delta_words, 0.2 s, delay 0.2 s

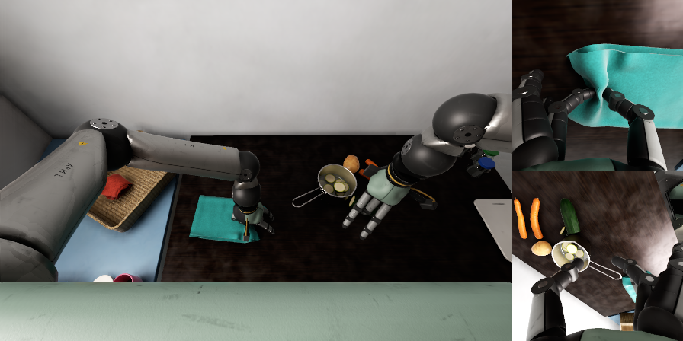R 298 547 258, -1 100 10, -56 8 -83, 42, tips 0 -31 145, 23 103 129, 0 29 147, -23 100 131. L -25 747 265, 0 100 1, -99 0 11, 6, tips 0 15 143, 23 -84 142, 0 -9 143, -23 -78 145. Base. Head 0 57. Camera 1530, 0 84 54, 100 0 0

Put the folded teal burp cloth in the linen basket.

R right 0 open 1t500500500i500500500m500500500r500503497 L left 13 up 34 away 1 tipaway 0 close 5t500481491i500505502m500525487r500501500 B500500500
